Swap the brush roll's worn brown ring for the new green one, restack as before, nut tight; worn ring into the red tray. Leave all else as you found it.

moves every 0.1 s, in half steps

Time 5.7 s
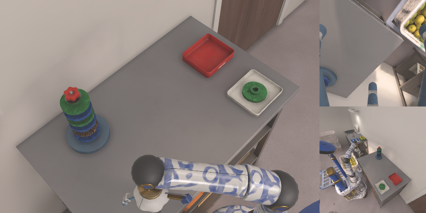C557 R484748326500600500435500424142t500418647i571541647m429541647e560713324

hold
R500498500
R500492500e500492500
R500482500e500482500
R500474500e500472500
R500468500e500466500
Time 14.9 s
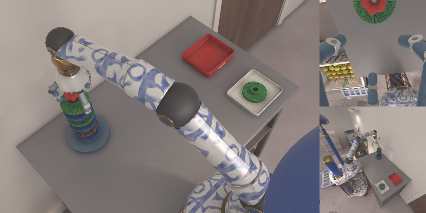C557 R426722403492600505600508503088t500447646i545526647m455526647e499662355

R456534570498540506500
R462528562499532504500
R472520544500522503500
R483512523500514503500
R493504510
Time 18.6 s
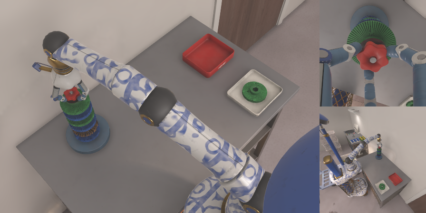C557 R415738418490599507562501579043t500472646i521520646m470509646e489683367

R503496500513386492500i480475486m535494485
R502496501513384492500
R500498503513386492500i476477484
R498498503513388492500
R496498502514388491500t500520492i473478483m530489485
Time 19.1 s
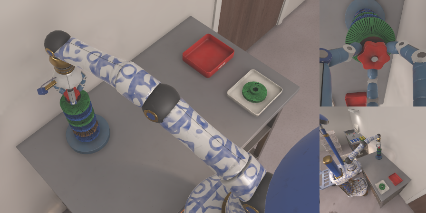C557 R416738417489599506462490592043t500473645i526517647m475515646e491682369

R496498502516388492500
R496498502515386493500
R497500500515386493500
R496500499515388493500
R496500499515388493500i474478483
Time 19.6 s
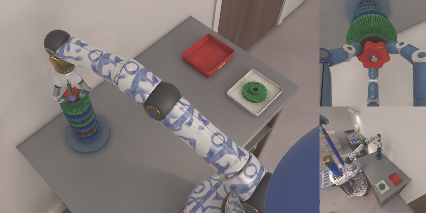C557 R416738418490599506401489513043t500472645i526517647m475516647e492683371

R496500499513386492500
R496500499513386492500
R497500498515388493500
R498500499515388493500i476478486
R498500499515386493500
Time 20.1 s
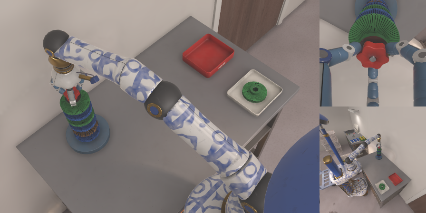C557 R416738417490599507439499421043t500471646i525516645m475515647e492684372

R498500499513386492500
R500500500513388492500
R499500502512396494500
R499500502510434497500
Rt500524490i476481488m527490486
